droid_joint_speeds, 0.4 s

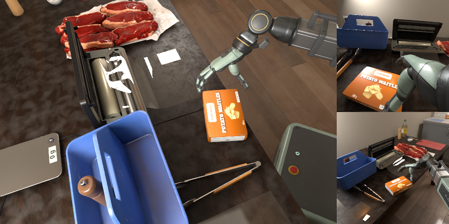R joints -2 94 44 38 40 -71 -21, 576 167 83, -22 42 -88, 89 47 0, 96, tips 15 -29 114, 21 122 114, 4 122 115, -13 123 111. Torso joints 460. Camera 446 719 765, 31 -48 -82, -89 -44 -8

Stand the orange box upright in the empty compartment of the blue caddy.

[-0.02, -0.04, 0.000, 0.000, 0.01, 0.04, -0.03, 0.00, 0.000, 0.000, 0.000, 0.000, 0.000, 0.000, 0.000, 0.000, 0.000, 0.000, 0.000, 0.000, 0.000]
